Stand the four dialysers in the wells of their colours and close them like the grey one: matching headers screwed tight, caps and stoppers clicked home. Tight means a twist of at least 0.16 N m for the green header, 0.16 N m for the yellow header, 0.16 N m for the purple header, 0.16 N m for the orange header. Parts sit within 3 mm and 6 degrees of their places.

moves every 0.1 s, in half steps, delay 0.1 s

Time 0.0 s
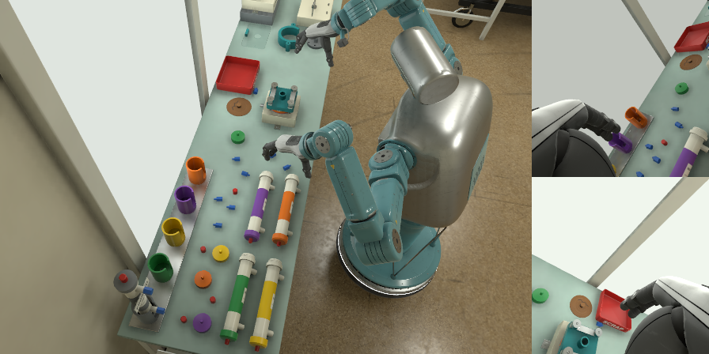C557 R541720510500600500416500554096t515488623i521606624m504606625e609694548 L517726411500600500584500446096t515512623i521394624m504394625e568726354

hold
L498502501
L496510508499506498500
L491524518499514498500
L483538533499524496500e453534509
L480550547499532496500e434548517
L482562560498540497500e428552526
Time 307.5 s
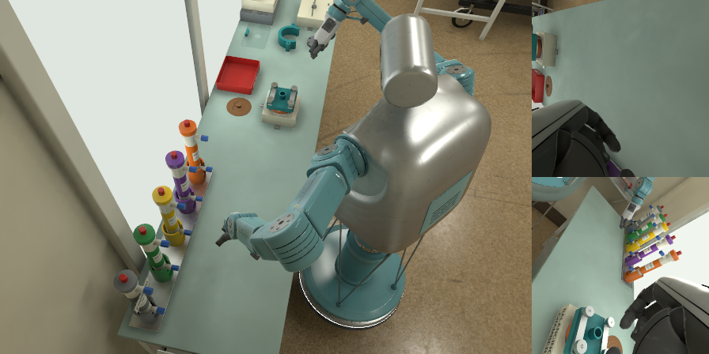C557 R549746544481597514439500420015t517526606i518568608m506544574e627736544 L470789388440580491468466412014t517473606i517432608m506457574e514684336

hold
hold
hold
B498501503
B492501514
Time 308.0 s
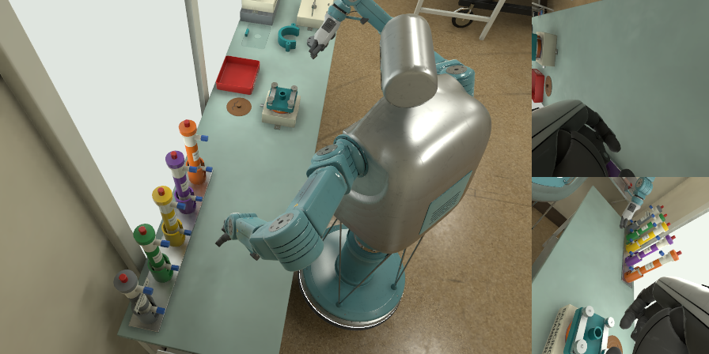C557 R549747544481597514439500420015t517526606i517568608m506544574e627736543 L470789388440580490468465412014t517473606i517432608m506457574e514684336

B484502531
B476502545
B473503550
B476502545
B484501531
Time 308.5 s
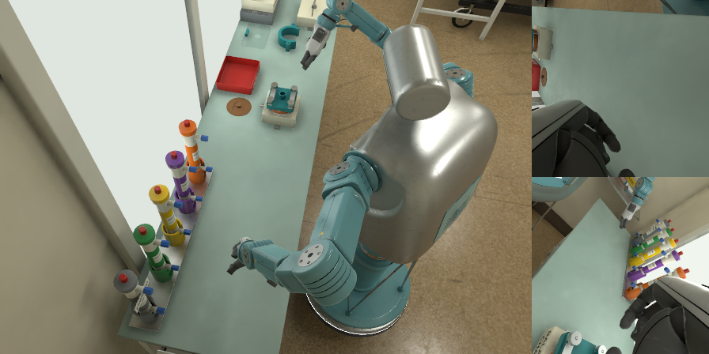C557 R538746525480597511452500413015t517526606i517568608m506544574e614736535 L482789360442580482481466408014t517473606i517432608m506457574e535684313

hold
hold
hold
hold
hold
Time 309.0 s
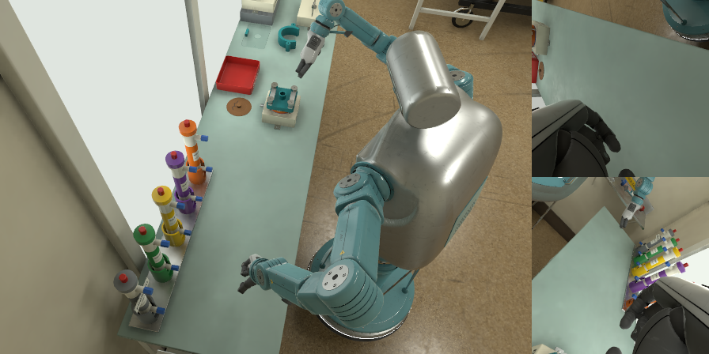C557 R535747521479597510455500411015t517526606i517568608m506544574e613736534 L486789354443580480484465407014t517473606i517432608m506457574e538684310

hold
hold
hold
hold
hold
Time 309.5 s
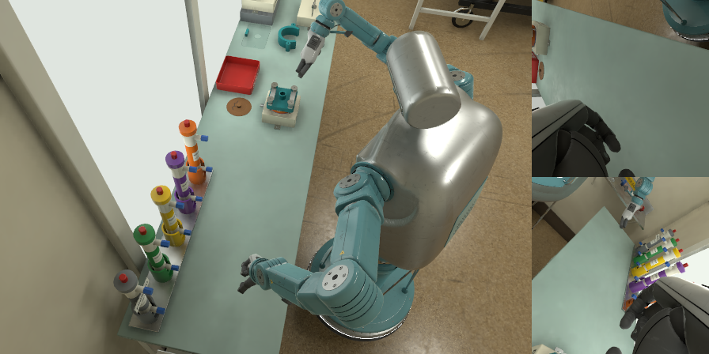C557 R535746521479597510455500411015t517526606i517568608m506544574e613736534 L486789354443580480484466407014t517473606i517432608m506457574e538684310

hold
L499496503t500501500
L491478518501492497500t499507501i499494500
L481458537501484494500t498512502i498489501
L471436558504472492500t497516509i498484509
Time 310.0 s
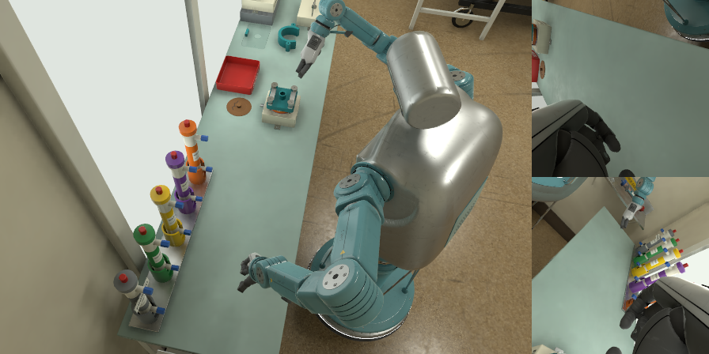C557 R536746521479597510455500411015t517526606i517568608m506544574e613736534 L485787355444580479486466407016t517475606i517431608m506457574e538683311

L463418575507460488500t498512510i499489510
L457408584510448486500i500493508
L451408585513442484500t499503504i500497504e446538505
L446408586516436485500t500502502e424552512
L445408587518432488500t501501501
